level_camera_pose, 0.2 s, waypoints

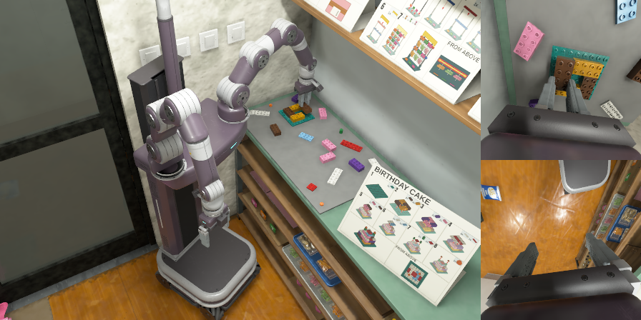R -106 1265 929, 0 100 0, 61 0 79, 94. L 282 1335 1737, 1 100 1, -89 1 -46, 24. Base. Camera 2231, -1 70 71, 100 2 0
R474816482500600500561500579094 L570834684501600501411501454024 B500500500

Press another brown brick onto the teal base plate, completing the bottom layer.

L570834684500600501411501454015
